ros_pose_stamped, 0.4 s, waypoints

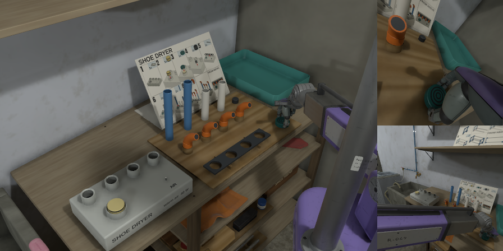R 716 248 28, 0 0 -100, 96 29 0, 52, tips 15 12 122, 24 80 123, 6 80 123, -9 31 76, -18 32 68. Base. Camera -578 339 918, 78 19 -60, 23 -97 0
pose: {position: {x: 0.7158, y: 0.2477, z: 0.0280}, orientation: {x: -0.595, y: -0.804, z: -0.002, w: 0.001}}
gripper: {position: 0.0522}
thumb: {thumb_x: 0.0154, thumb_y: 0.0124, thumb_z: 0.1223}
index: {index_x: 0.0238, index_y: 0.0798, index_z: 0.1232}
middle: {middle_x: 0.0062, middle_y: 0.0795, middle_z: 0.1228}
ring: {ring_x: -0.0085, ring_y: 0.0307, ring_z: 0.0760}
little: {little_x: -0.0178, little_y: 0.0316, little_z: 0.0677}
base: {forward: 0.0000, left: 0.0000, turn_left: 0.000}

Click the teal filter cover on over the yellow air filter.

pose: {position: {x: 0.7158, y: 0.2479, z: 0.0313}, orientation: {x: -0.595, y: -0.804, z: -0.002, w: 0.001}}
gripper: {position: 0.0365}
thumb: {thumb_x: 0.0170, thumb_y: 0.0428, thumb_z: 0.1143}
index: {index_x: 0.0219, index_y: 0.0625, index_z: 0.1213}
middle: {middle_x: 0.0063, middle_y: 0.0613, middle_z: 0.1188}
ring: {ring_x: -0.0085, ring_y: 0.0295, ring_z: 0.0710}
little: {little_x: -0.0158, little_y: 0.0301, little_z: 0.0612}
